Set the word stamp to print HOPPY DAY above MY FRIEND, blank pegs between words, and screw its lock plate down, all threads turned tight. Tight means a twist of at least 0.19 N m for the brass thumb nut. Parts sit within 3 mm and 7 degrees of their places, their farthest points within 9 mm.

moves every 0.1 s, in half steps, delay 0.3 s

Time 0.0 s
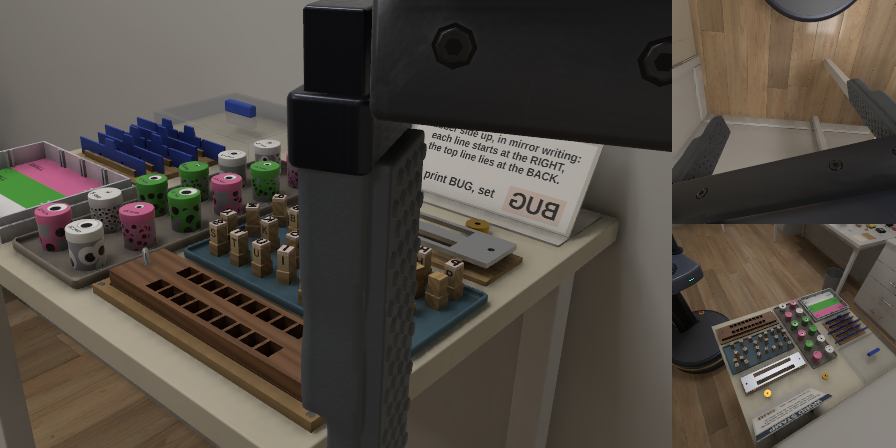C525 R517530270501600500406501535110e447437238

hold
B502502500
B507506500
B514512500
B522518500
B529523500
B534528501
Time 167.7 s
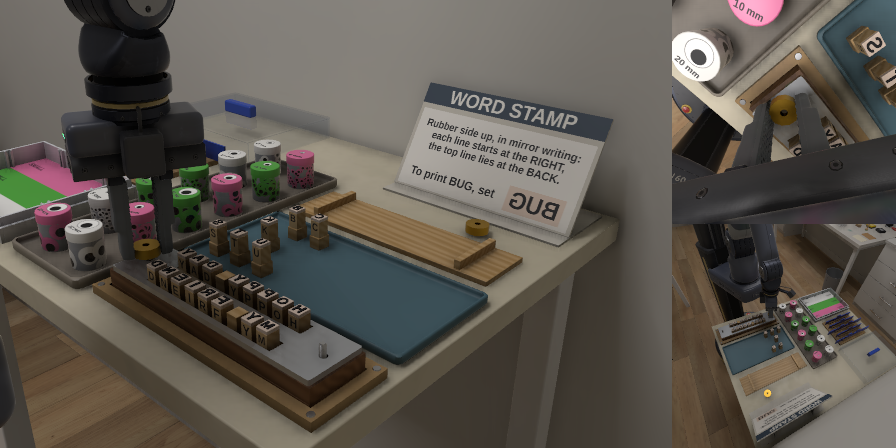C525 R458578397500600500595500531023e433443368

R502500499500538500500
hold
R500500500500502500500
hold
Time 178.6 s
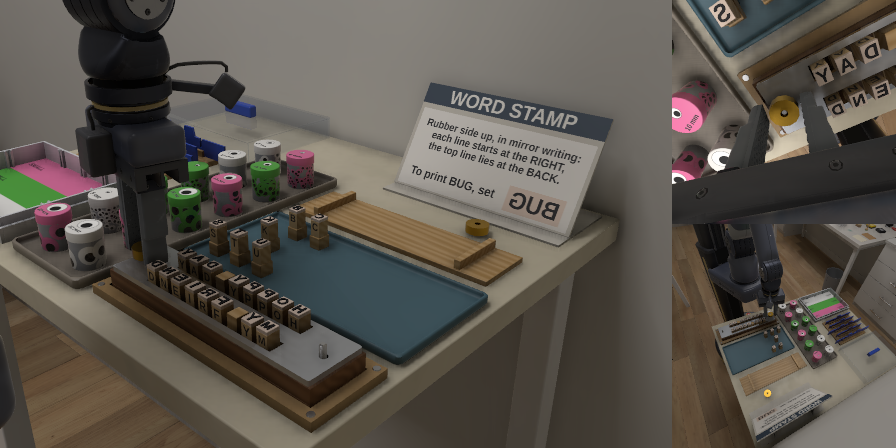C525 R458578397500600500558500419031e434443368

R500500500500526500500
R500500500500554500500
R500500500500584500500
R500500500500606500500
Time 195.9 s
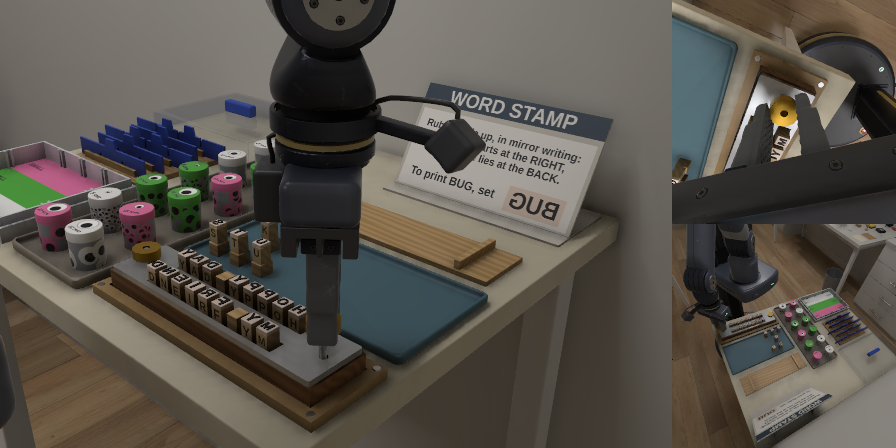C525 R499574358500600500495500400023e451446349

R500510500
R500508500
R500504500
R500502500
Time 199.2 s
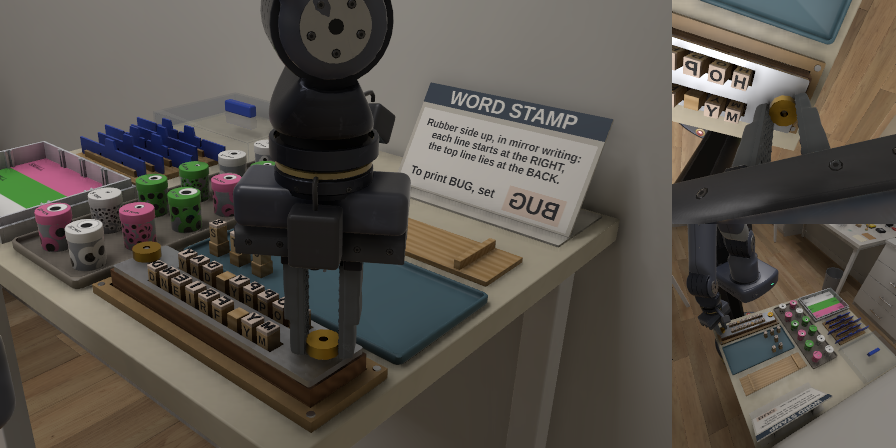C525 R499578358500600500597500475023e454448349

R500502500498570501500
R500502500500540500500
R500502500500514500500
hold
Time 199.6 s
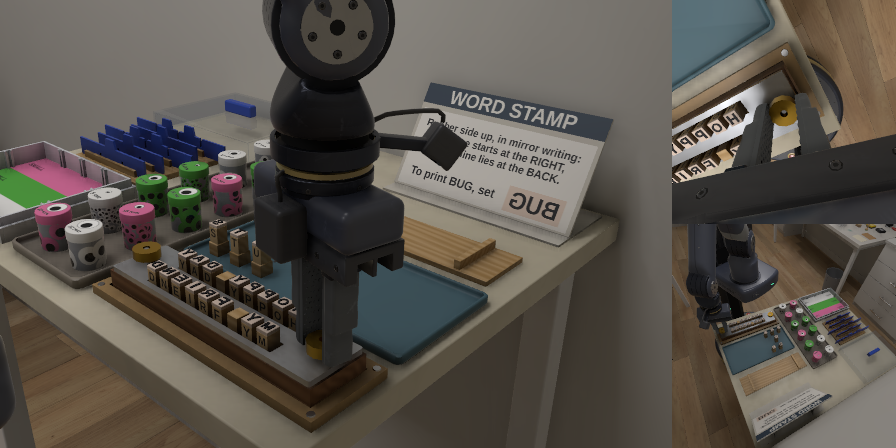C525 R499578358500600500553500415023e454448349

hold
R499502498500474500510
R499502498500442500509
R500502500500414500500
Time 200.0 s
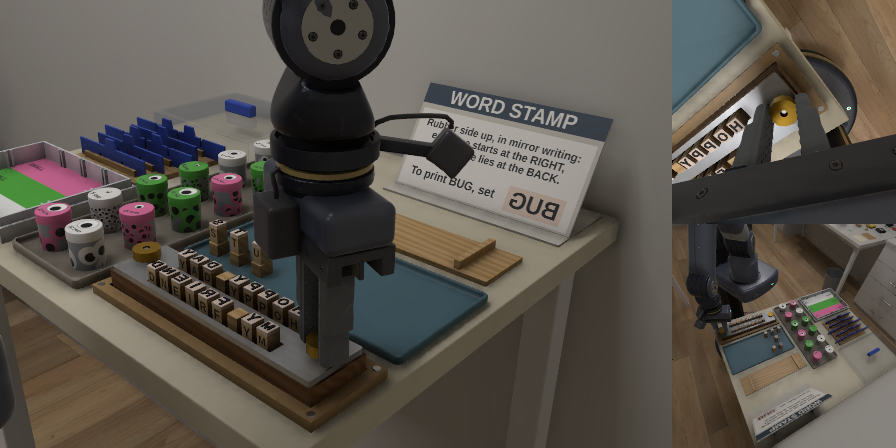C525 R499578358500600500543500409023e454448349

R500498500500394500500
R500498500500386500500
R500498500502386499500
R498500501503384501500
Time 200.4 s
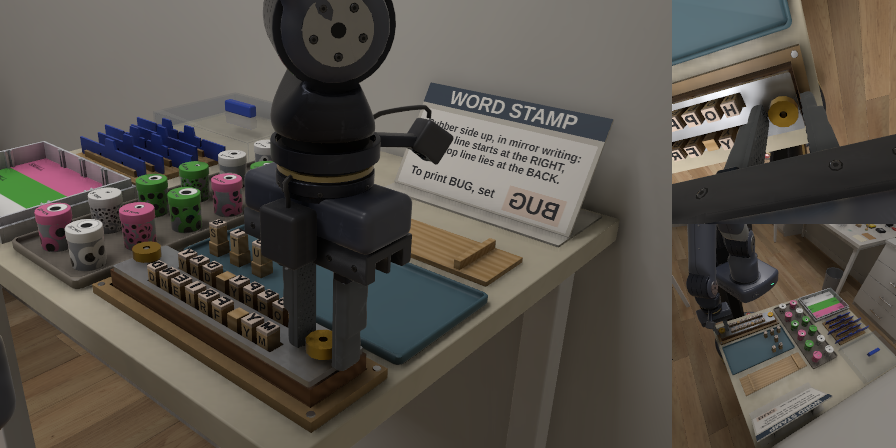C525 R499578358500600500581500441032e455448349

R498500501500384500500
R500500500500384500500
R500498500500386500500
R499498498502384499500
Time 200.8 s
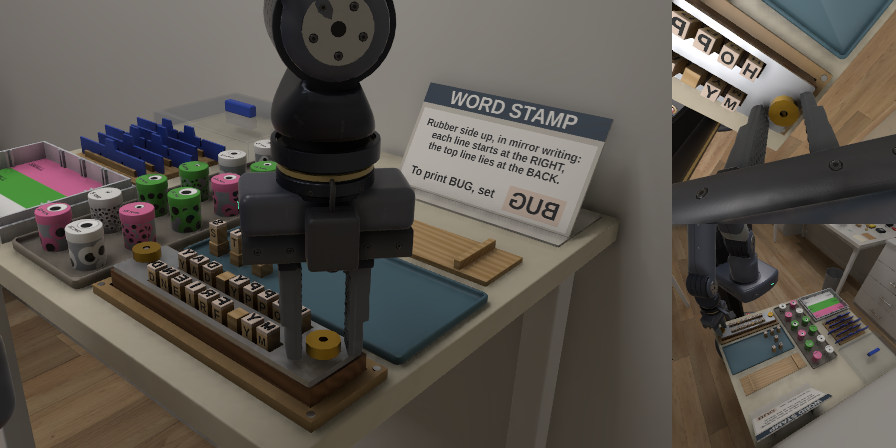C525 R499578358500600500597500525032e454448349

R497500499502382499500
R500500500500384500500
R500500500500384500500
R500500500500382500500
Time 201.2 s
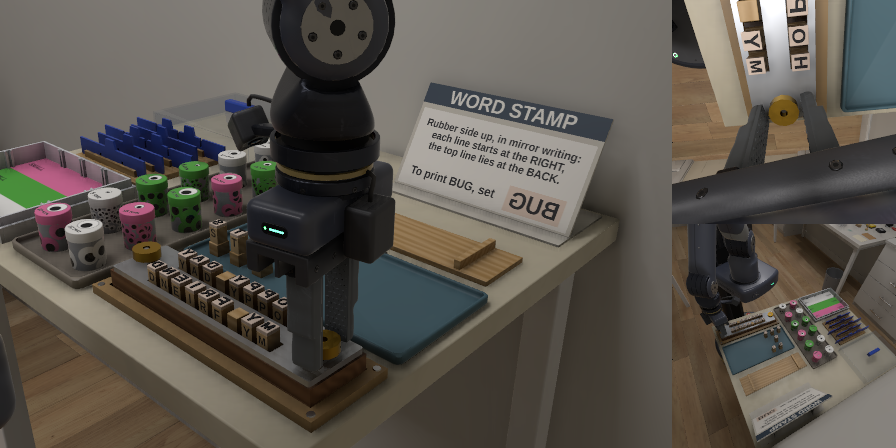C525 R499578358500600500543500590032e454448349

R500500500500386500500
R500498500500384500500
R498498501500384500500
R498498501500386500500
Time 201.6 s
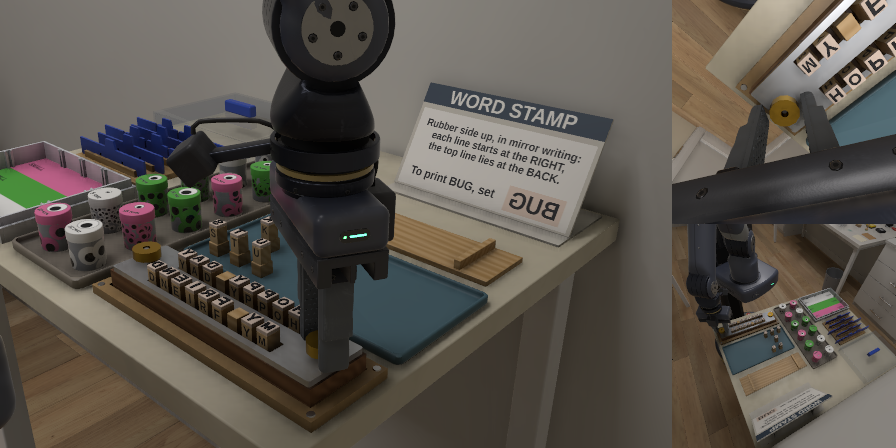C525 R499578358500600500457500590032e454448349

R500500500500384500500
R500500500503384501500
R499500498503384501500
R499500498500386500500
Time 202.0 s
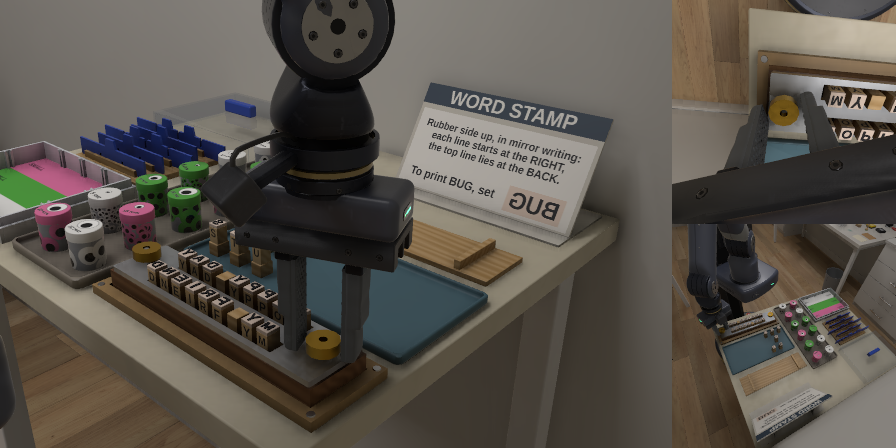C525 R499578358500600500403500525032e454448349

R500498500499384498500
R500498500502382499500
R498500501502388499500
R500500500500408500500
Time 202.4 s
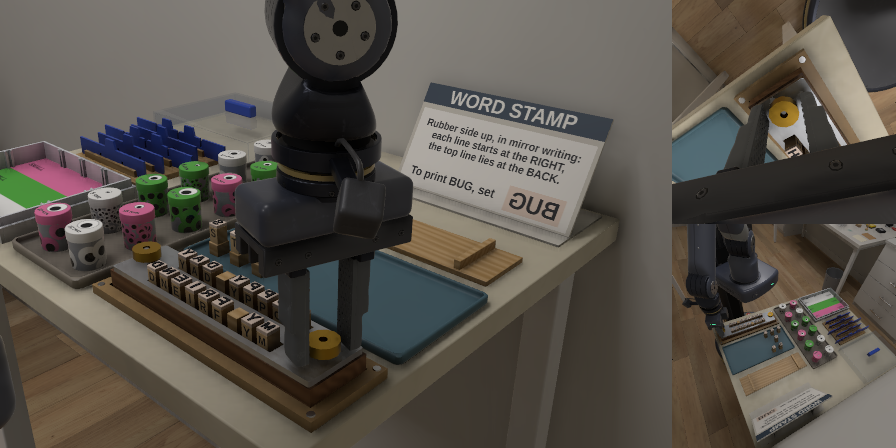C525 R499578358500600500419499441032e454448349

R500500500500428500500
R500500500500462500500
R498500501500488500500
R498498501
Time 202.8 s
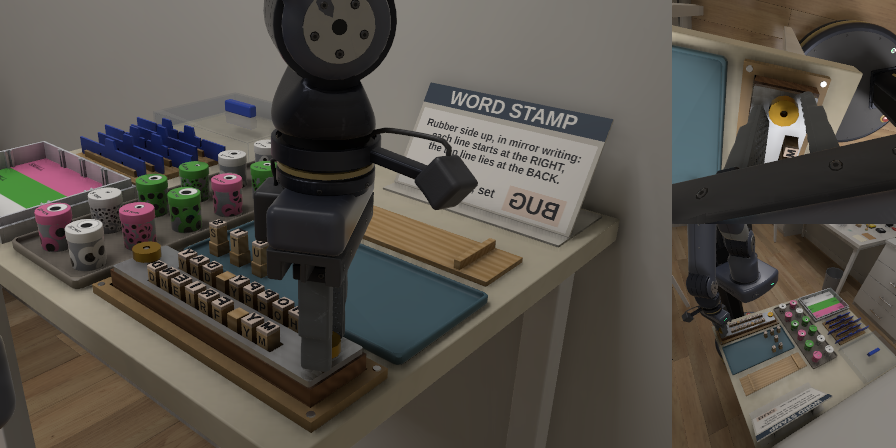C525 R499578358500600500483500401032e454448349

hold
hold
hold
R500500500500500500480
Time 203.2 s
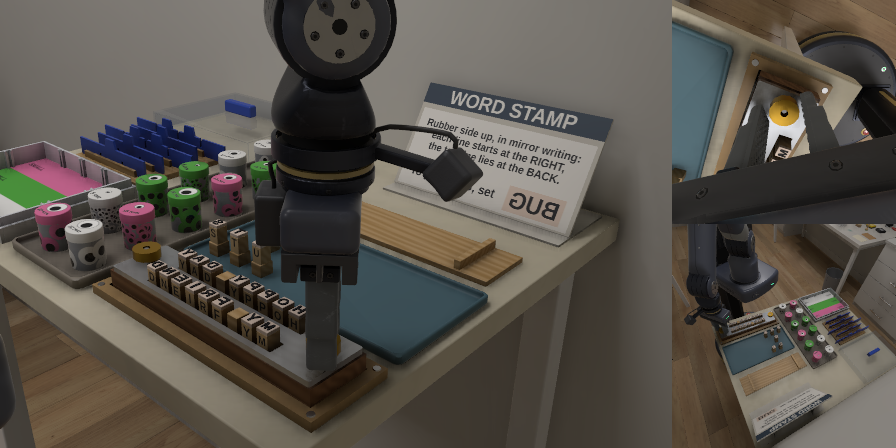C525 R499577358500600500494500400032e454448349

hold
hold
hold
R500500500500516500500
R500500500500542500500
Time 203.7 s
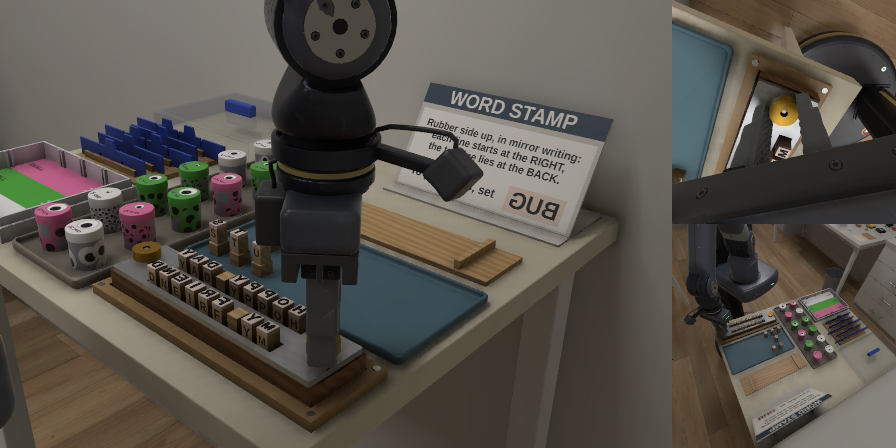C525 R499578358500600500494500400025e454448349

R500500500500570500500
R500500500500596500500
R500500500500610500500
R500500500498616501500
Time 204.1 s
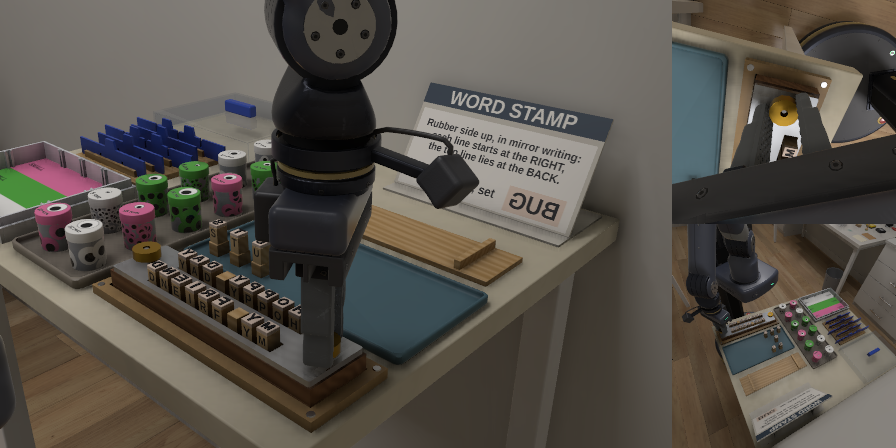C525 R499578358500600500473500404025e454448349

R500500500498616501500
R500500500498616501500
R500500500498618501500
R500500500498616501500
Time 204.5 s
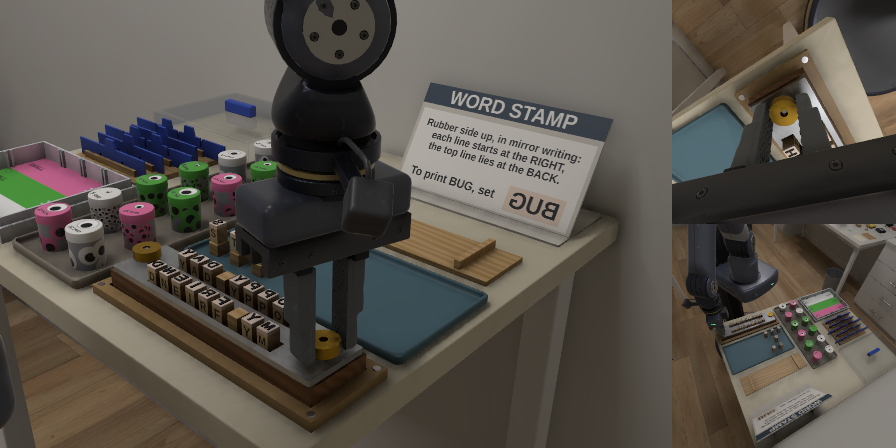C525 R499578358500600500411500455025e454448349

R499500498498616501500
R499500498500616500500
R500500500500616500500
R500500500498618501500
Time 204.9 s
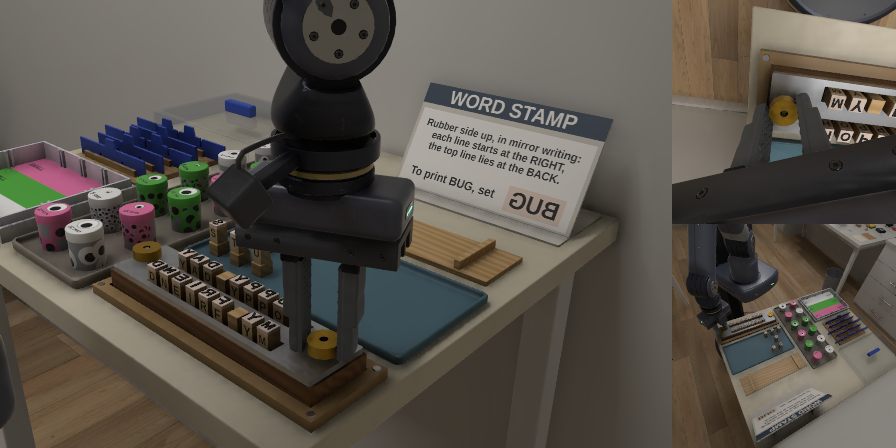C525 R499578358500600500409500541025e454448349

R500500500498616501500
R500500500500616500500
R500500500500618500500
R500500500500616500500
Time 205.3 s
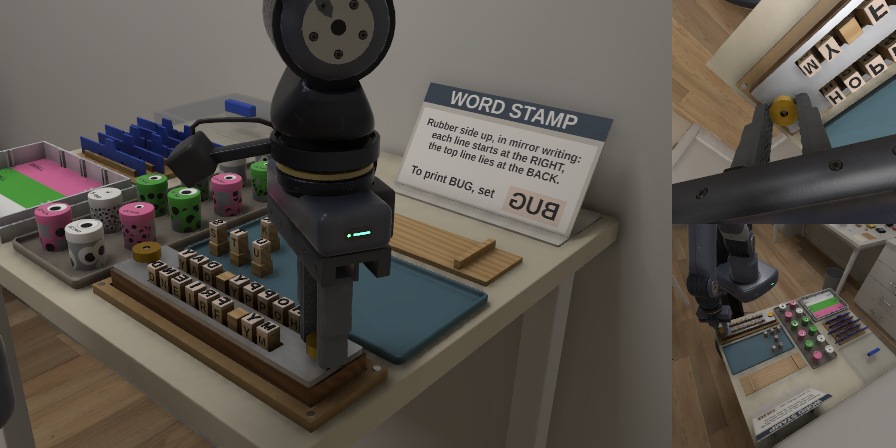C525 R499578358500600500474500596025e454448349

R500500500497616499500
R500500500498618501500
R499500498500618500500
R499500498498616501500
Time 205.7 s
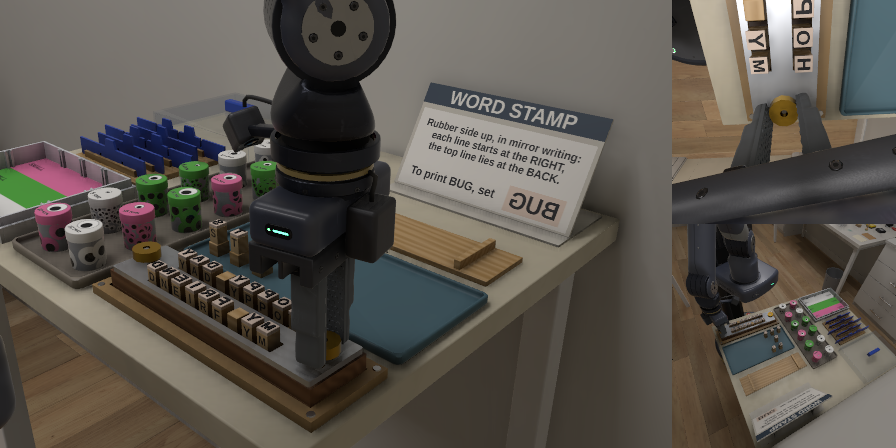C525 R499578358500600500558500582025e454448349

R499500498498616501500
R499500498498616501500
R500500500498616501500
R500500500498618501500
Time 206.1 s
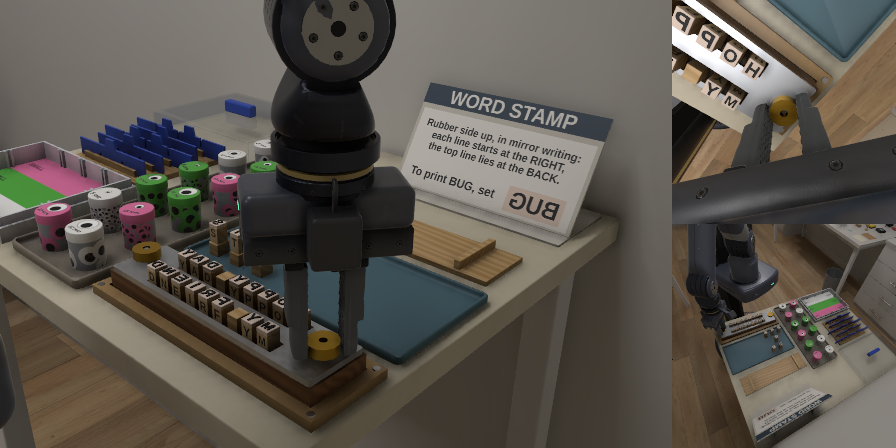C525 R499578358500600500600500507024e454448349

R500500500498604501500
R500500500500582500500
R500500500500554500500
R500500500500524500500
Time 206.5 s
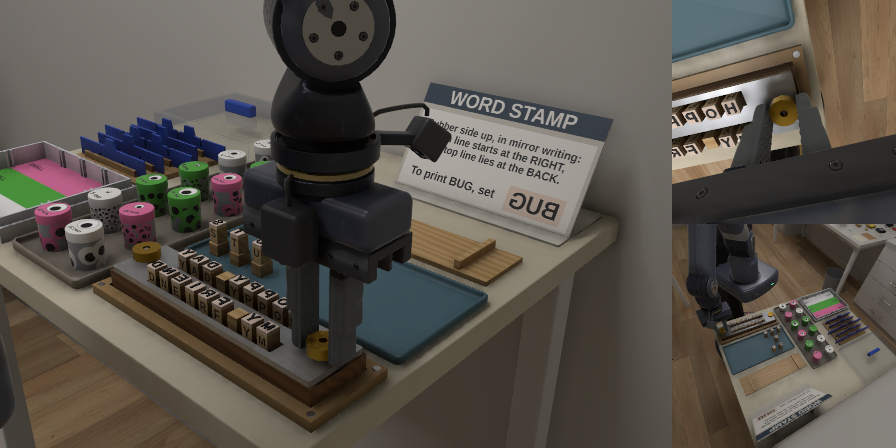C525 R499578358500600500569500428024e454448349

R500500500500506500500
hold
hold
R500500500500474500510
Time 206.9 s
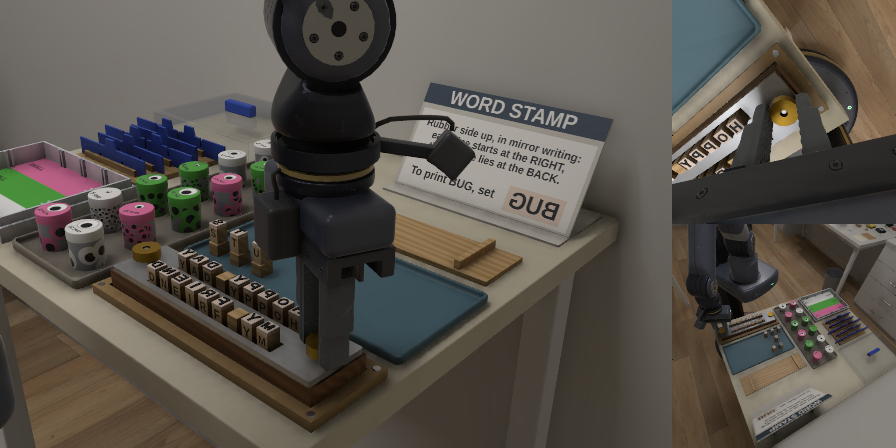C525 R499578358500600500542500409024e455448349

R500500500500442500508
R499500498500414500500
R499500498502394499500
R498500501502386499500
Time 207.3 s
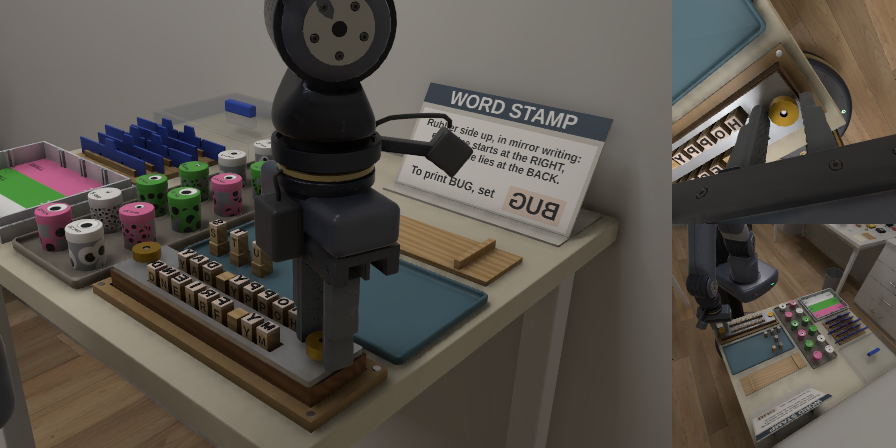C525 R499578358500600500554500416034e455448349

R498498501500384500500
R500498500500384500500
R500500500500384500500
R500500500502384499500
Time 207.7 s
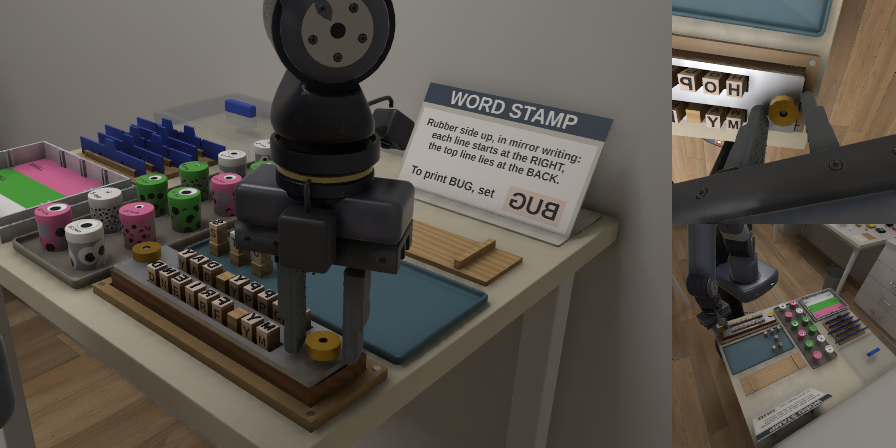C525 R499578358500600500598500480032e455448349

R500500500503382501500
R499500498500382500500
R498500501500384500500
R498498501500384500500
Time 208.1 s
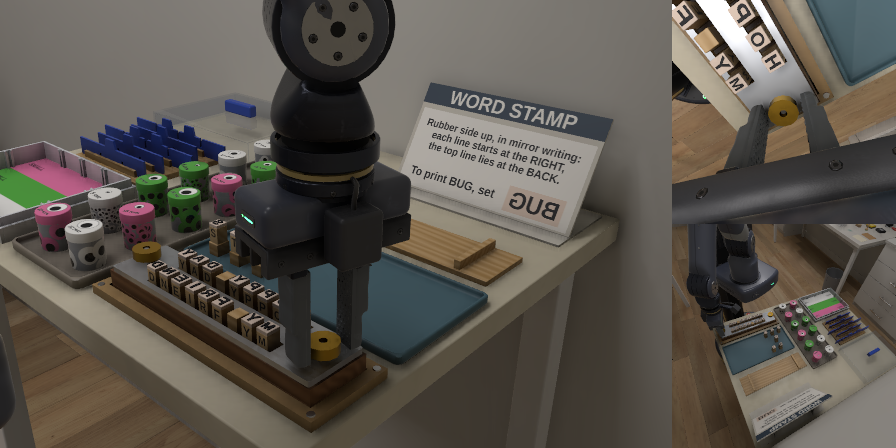C525 R499578358500600500578500563032e454448349

R500498500500384500500
R500500500502386499500
R500500500502384499500
R499500498500382500500
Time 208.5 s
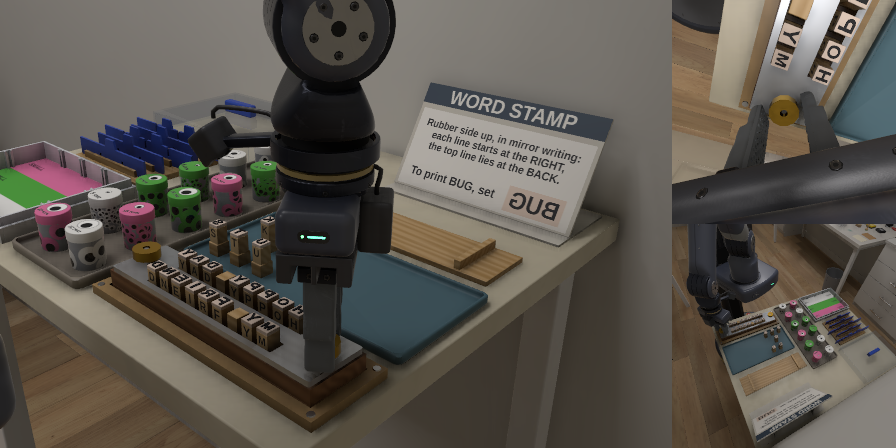C525 R499578358500600500501500600032e454448349

R500498500500382500500
R500498500500386500500
R498500501500384500500
R498500501500384500500
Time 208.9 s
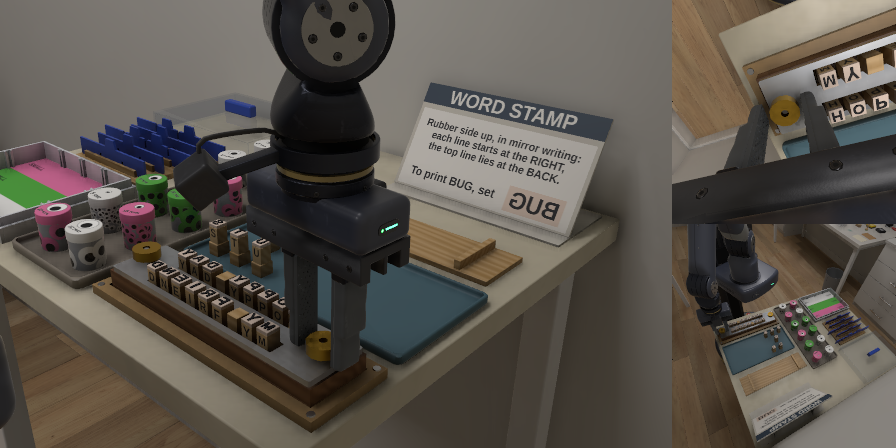C525 R499578358500600500423500564032e454448349

R500500500500384500500
R500498500502382499500
R500500500502384499500
R499500498500384500500
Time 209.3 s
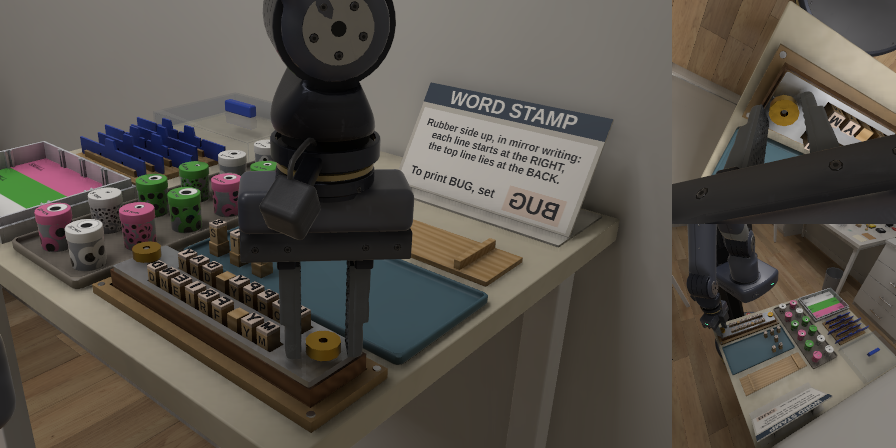C525 R499578358500600500402500481032e454448349

R499500498500388500500
R500498500500404500500
R500498500500428500500
R498500501500462500500
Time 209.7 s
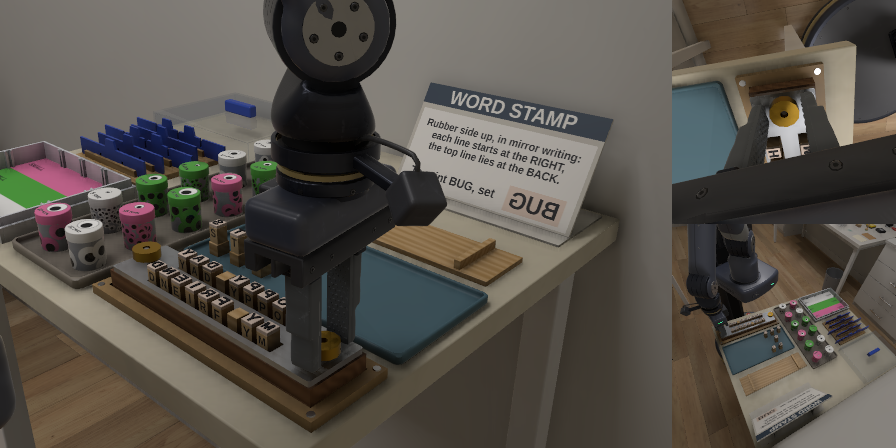C525 R499578358500600500452500412032e455448349

hold
hold
hold
R500498500500500500480
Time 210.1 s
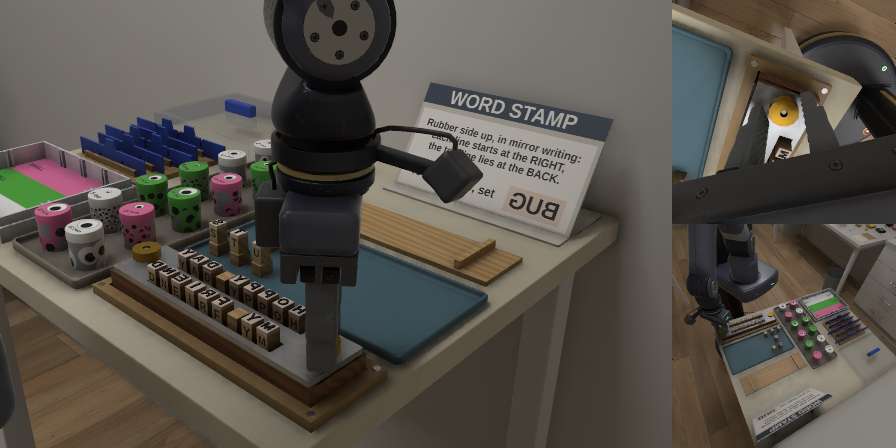C525 R499578358500600500494500400032e454448349

hold
hold
hold
hold
hold
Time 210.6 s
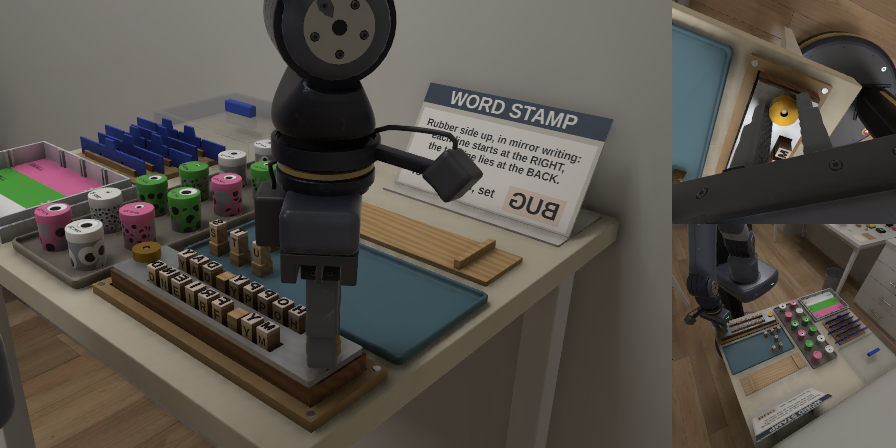C525 R499578358500600500494500400025e454448349

R500500500500514500500
R500500500500540500500
R500500500500570500500
R500500500500596500500
R500500500500610500500
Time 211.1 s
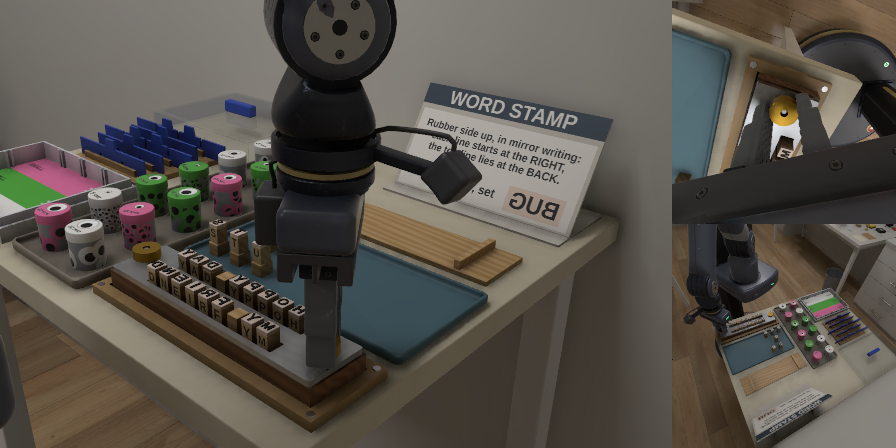C525 R499578358500600500485500401025e454448349

R500500500500616500500
R500500500498618501500
R500500500498614501500
R500500500498614501500
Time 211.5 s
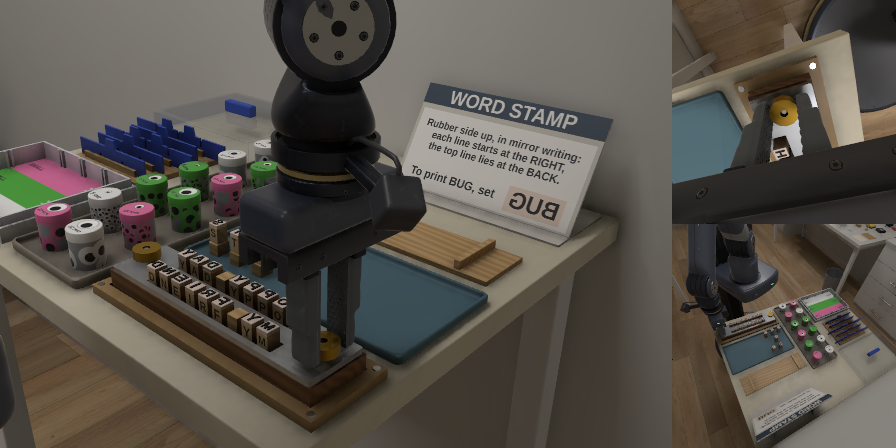C525 R499578358500600500422500437025e454448349

R500500500500616500500
R500500500500616500500
R500500500498614501500
R500500500498616501500
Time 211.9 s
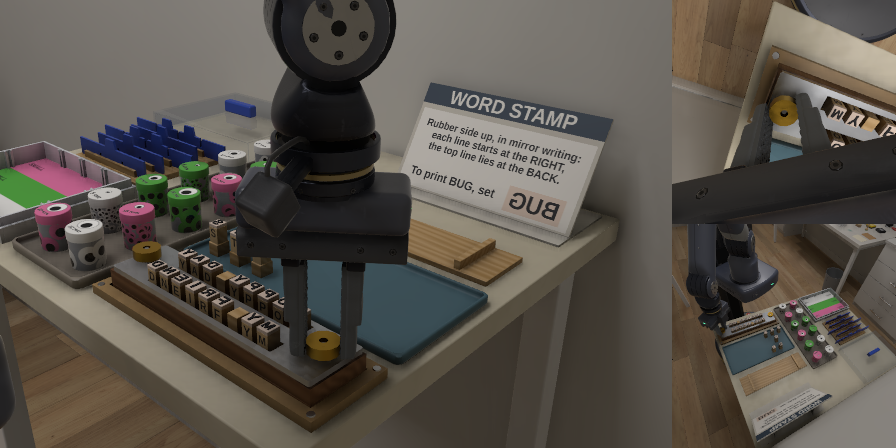C525 R499578358500600500402500520025e454448349

R500500500500618500500
R500500500500616500500
R500500500498614501500
R502500499498616501500
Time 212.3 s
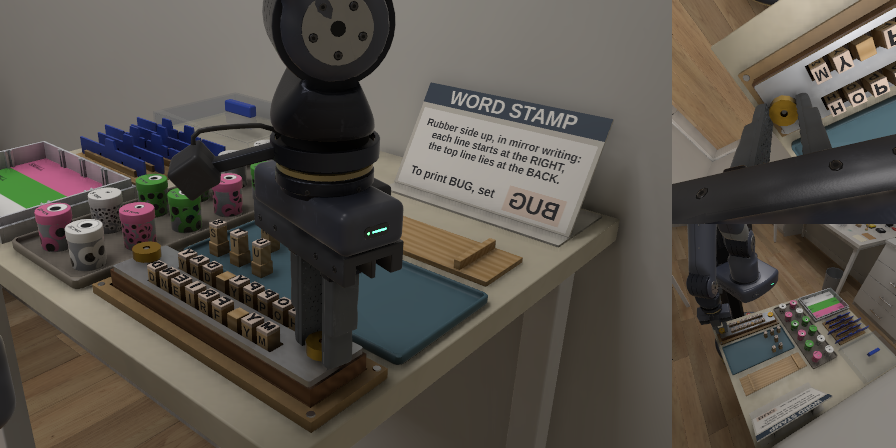C525 R499578358500600500454500589025e454448349

R502502499498616501500
R502502499499616498500
R502502499497616499500
R502500499498616501500
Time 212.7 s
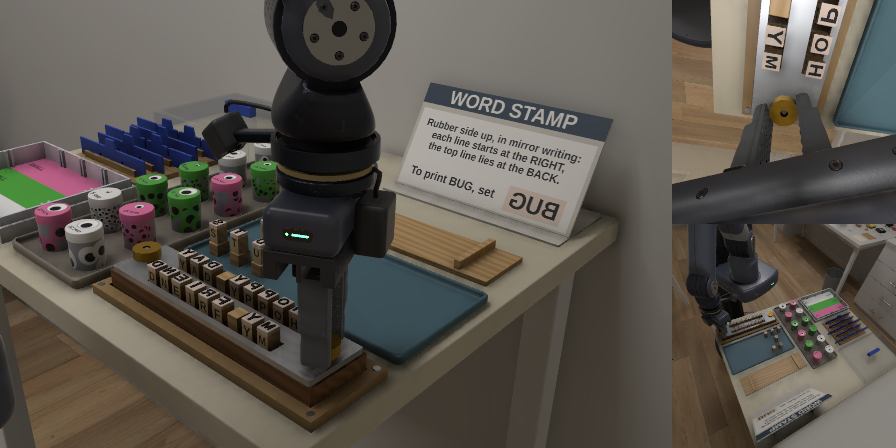C525 R499578358499600500538500592025e455448349

R500500500498618501500
R499502498500614500500
R499502498500616500500
R499500498498616501500
